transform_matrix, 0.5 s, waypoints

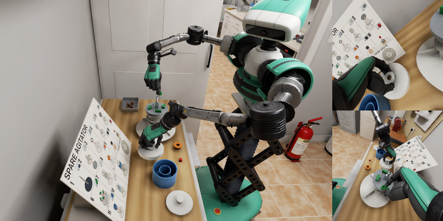R 499 -40 218, -21 5 -98, 27 96 -1, 0, tips 15 36 125, 16 57 126, 7 45 64, -10 42 57, -22 41 52. L 540 216 86, 1 1 -100, -100 0 -1, 30, tips 15 -23 125, 24 -68 125, 6 -67 125, -10 -43 56, -22 -42 51. Base. Camera 570 923 751, -10 -83 -56, -99 8 6
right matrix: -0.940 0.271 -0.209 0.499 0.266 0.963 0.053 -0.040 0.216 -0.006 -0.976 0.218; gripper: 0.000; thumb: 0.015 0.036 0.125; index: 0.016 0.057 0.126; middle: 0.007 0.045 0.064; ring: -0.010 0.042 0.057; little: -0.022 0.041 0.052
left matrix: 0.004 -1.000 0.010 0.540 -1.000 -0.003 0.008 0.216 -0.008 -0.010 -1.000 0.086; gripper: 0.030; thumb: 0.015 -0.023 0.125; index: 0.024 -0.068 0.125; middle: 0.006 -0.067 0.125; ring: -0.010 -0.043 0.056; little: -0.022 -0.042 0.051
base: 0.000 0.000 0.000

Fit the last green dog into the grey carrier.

right matrix: -0.945 0.253 -0.205 0.521 0.247 0.967 0.055 -0.012 0.213 0.001 -0.977 0.193; thumb: 0.016 0.045 0.123; index: 0.018 0.049 0.124; middle: 0.007 0.045 0.065; ring: -0.010 0.041 0.058; little: -0.021 0.041 0.053
left matrix: 0.003 -1.000 0.010 0.540 -1.000 -0.003 0.008 0.216 -0.008 -0.010 -1.000 0.087; gripper: 0.016; thumb: 0.015 -0.039 0.121; index: 0.022 -0.056 0.122; middle: 0.006 -0.062 0.123; ring: -0.011 -0.043 0.055; little: -0.021 -0.041 0.051
